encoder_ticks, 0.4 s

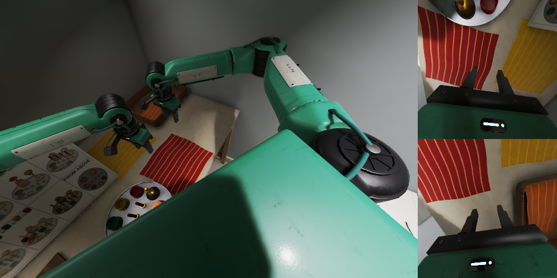R joints 86 33 -94 101 -95 85 -51, 575 -119 876, 0 -1 -100, 87 48 0, 46. L joints 84 26 -92 113 -97 87 -146, 479 38 880, 0 0 -100, 80 60 0, 46. Torso joints 589. Base. Head -32 57. Camera 115 -37 1366, 46 -29 -84, -53 -85 0
3028,2425,976,3199,967,3010,1472,46,3004,2342,996,3333,940,3042,390,46,589,0,0,2048,1686,2697

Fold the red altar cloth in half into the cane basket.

3027,2472,946,3347,943,2991,1586,50,2983,2335,975,3444,907,3044,476,50,580,0,0,2048,1686,2697
